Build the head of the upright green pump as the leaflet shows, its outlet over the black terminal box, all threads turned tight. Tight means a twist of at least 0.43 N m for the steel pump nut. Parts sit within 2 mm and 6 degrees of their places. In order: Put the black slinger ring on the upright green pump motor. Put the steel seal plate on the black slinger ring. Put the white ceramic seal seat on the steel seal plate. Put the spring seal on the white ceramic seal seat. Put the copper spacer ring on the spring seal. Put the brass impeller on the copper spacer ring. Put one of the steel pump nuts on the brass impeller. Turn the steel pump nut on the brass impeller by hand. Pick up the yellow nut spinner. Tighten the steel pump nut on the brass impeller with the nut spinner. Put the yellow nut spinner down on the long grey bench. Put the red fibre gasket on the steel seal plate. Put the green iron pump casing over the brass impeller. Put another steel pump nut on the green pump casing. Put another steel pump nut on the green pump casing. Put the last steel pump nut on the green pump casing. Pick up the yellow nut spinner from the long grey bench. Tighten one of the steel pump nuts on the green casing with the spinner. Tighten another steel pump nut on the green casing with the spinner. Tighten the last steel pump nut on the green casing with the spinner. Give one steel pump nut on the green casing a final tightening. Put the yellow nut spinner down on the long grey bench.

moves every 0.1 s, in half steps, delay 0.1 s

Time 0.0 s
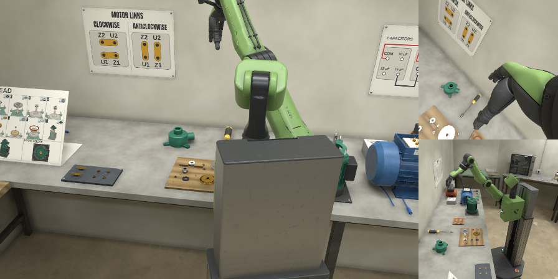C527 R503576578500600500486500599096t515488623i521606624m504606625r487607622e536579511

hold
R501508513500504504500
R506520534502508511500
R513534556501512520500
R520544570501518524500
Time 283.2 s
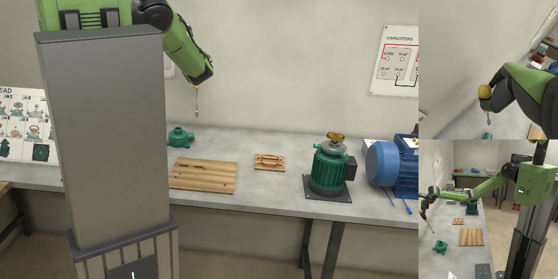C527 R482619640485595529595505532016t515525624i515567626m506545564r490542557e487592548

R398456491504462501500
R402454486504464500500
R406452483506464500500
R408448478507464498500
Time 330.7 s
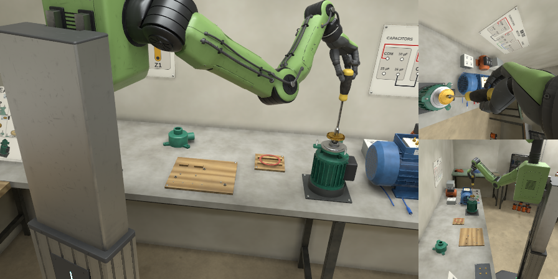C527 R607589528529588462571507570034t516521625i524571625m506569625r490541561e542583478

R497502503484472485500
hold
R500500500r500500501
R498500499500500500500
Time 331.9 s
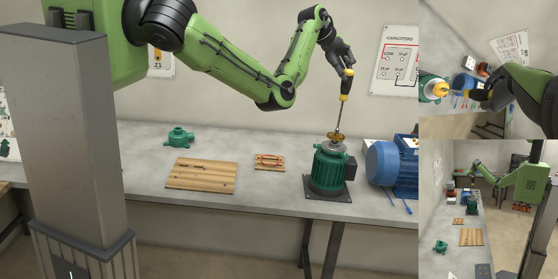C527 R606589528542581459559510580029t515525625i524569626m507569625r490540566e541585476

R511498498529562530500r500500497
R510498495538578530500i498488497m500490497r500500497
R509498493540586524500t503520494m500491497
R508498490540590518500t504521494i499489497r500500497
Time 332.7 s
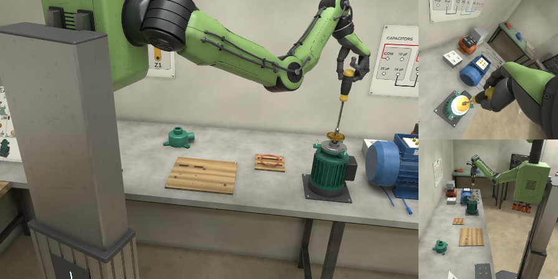C527 R607589527488599499599512493025t515527624i524566625m506567624r490541558e546574481

R492504493552582475500t502518495i499492498m500493498r500501498
R490506492559570465500t502519494i498491498m500491498
R490506494556546461500r500501499
R491508495546524464500
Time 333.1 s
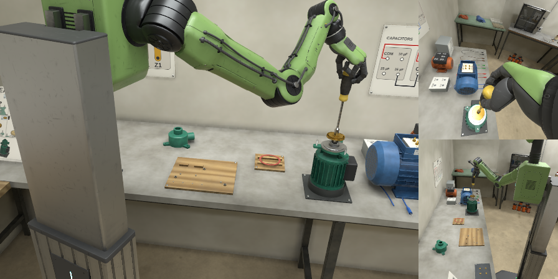C527 R607589527514592536582510443024t515528624i524566625m506568624r490542556e544583472

R494506500528510478500i499491497
hold
hold
hold
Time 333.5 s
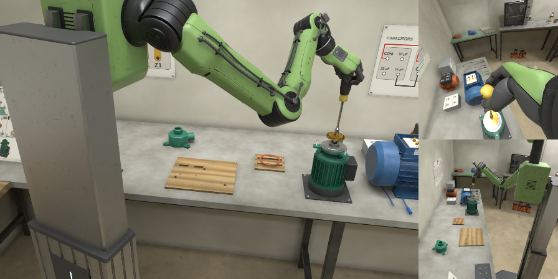C527 R607589526534579552576510436024t514529624i524566625m506568624r490543556e542589462

R500502504497498501500t502514496i499493498m500493498
R501502503493498506500t501505499i499498499m500497499
R502500505486494514500t500499500i500501500m500501500
R505498508477490521500t500498500i500502500m500502500
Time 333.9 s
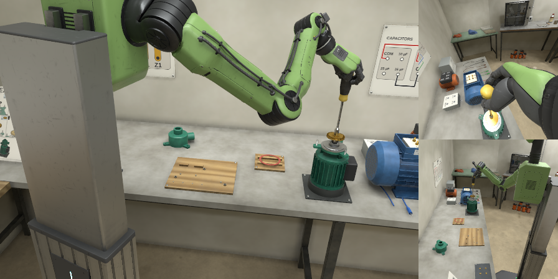C527 R607589526531581549577510436025t514528624i524567625m506568624r490543556e542588465

R508496512461474530500t500497500i500503500m500504501
R509496510450454536500i500503500
R509494510445432532500t500497500i500503500m500502500r500500501
R507496509446414522500m500499500r500499504
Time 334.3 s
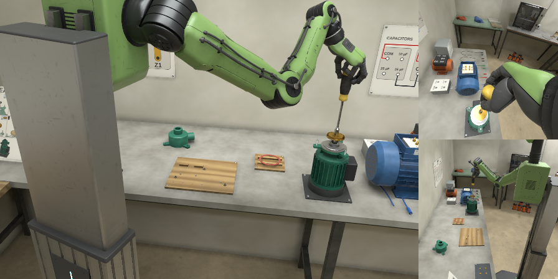C527 R607589527506595530585511449031t514525624i524570625m506572625r490543556e545581475

R503498510448402512500r500499505
R498498510450396502500t501499500r500499505
R494500510452396492500r500499505
R491502512453398484500r500499505
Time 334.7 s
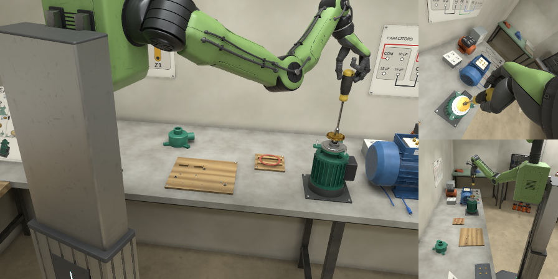C527 R607589528489599490599512508033t514523624i524571625m506571625r490542560e546574482

R488504508452400473500
R487504506453406465500
R488504504462424464500r500500501
R489502502473446470500
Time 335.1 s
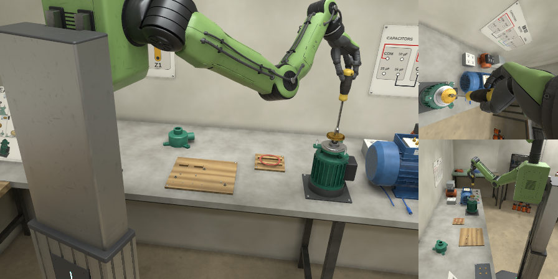C527 R607589528525588461572510568034t515522624i524571625m506571625r490541565e542581479

R494502500486472482500
hold
hold
hold
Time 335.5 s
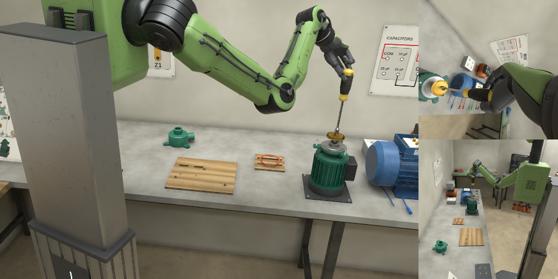C527 R606589528548578460554510584034t515522624i524571625m506571625r490541566e540587474

R499500502501502503500t500504500i499496500m501497500
R499500502501504503500i499495500m501496500
R502498501504508506500t500504500i500495500m500496500
R502498501507514509500t500504499i500499499m500499499
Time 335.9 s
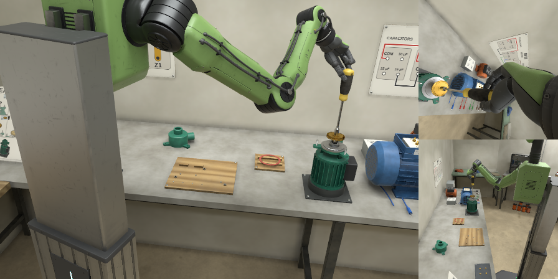C527 R606589529546579459555510583031t515524624i524569626m507569625r490541566e541586475

R504498500513526518500t501512497i499496498m500497498r500500498
R507498498519542524500t502520495i499492498m500493498r500500497
R510496497530562529500t502520495i499490498m499492498
R510496495538578530500m499491498r500500497
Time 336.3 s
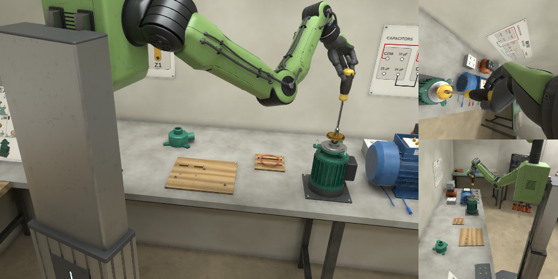C527 R607589528529587459569511572028t515526624i524569625m507569624r490541564e542582479

R511498494542586525500i498490498r500500497
R508500490542590518500m500490497
R504500489541592509500r500500497
R502500490542592503500
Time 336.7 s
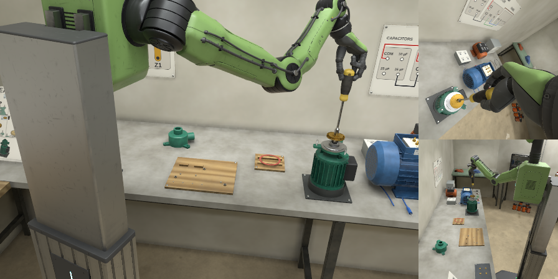C527 R607589528493598480596511524026t515526624i523567625m505568624r490541561e545575482

R498502493545590496500
R496502494548588486500t501519494i499493498m501492498r500501498
R492504493552582475500
R490506492559570465500
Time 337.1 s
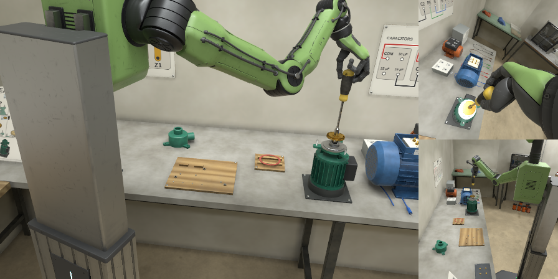C527 R607589527495598518593511465026t515526624i524566625m505568624r490541558e545577478

R490506494556546461500m500490498r500501499
R491506496546524464500
R496506500528510478500
R499504504512502492500
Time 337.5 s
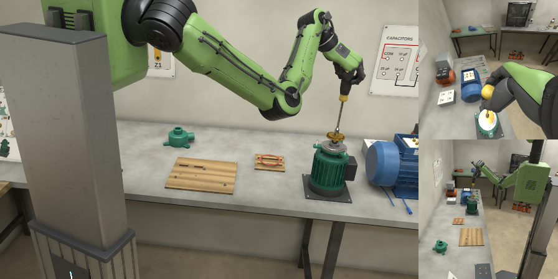C527 R607589526530582548577509437026t514527624i524567625m506569624r490542556e542588464

Rt504517495i499492497r500501499
hold
Rt503513496i499494498m500492498
R501502503499500504500t500505499i499498500m500497500r500499500
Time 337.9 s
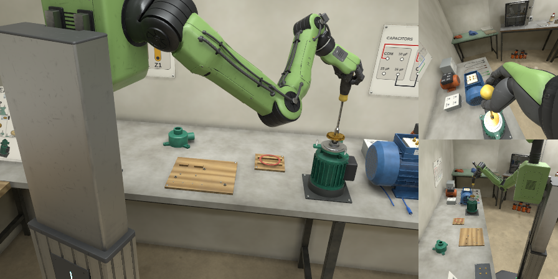C527 R607589526534579552577509436026t514527624i524566625m506569624r490543556e542589461

R501502503493498506500t499500500i500501500m500501500r500499501
R502500507486496514500t499499500i500503500m500503500
R505498508476490523500t500499500
R509496510461474530500
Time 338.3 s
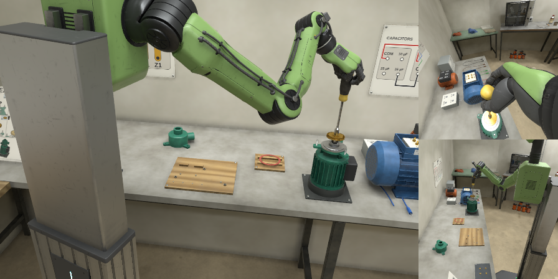C527 R607589526529583548577510437029t514525624i524568625m506570624r490542556e542588465

R509494510450454535500
R509494510445432531500
R506496511446414524500m500499500
R503498510448402512500
